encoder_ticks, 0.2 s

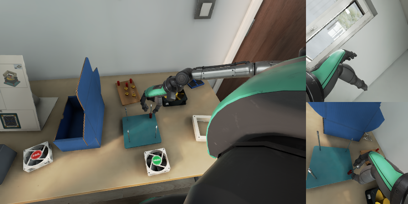R joints 19 85 -46 110 94 -26 -15, 405 -316 53, -5 15 -99, 87 49 3, 22, tips 15 28 124, 24 66 125, 7 66 126, -10 41 66, -21 39 59. L joints 71 16 20 127 -6 -87 68, 406 436 742, 99 -7 15, -3 -96 -27, 96, tips 15 12 123, 21 -106 124, 4 -106 125, -13 -107 122, -28 -104 102. Torso joints 313. Base. Head -39 46. Camera 88 -51 567, 50 -44 -75, -63 -78 4
2264,3015,1522,3296,3117,1750,1876,22,15,28,124,24,66,125,7,66,126,-10,41,66,-21,39,59,2855,2235,2272,3498,1977,1054,2822,96,15,12,123,21,-106,124,4,-106,125,-13,-107,122,-28,-104,102,313,0,0,2048,1606,2569

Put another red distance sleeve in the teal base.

2340,2936,1520,3211,3051,1688,1964,23,15,28,124,24,66,125,7,66,125,-10,40,65,-21,39,59,2854,2235,2272,3498,1976,1055,2822,96,15,12,123,21,-106,124,4,-106,125,-13,-107,122,-28,-104,102,314,0,0,2048,1607,2568
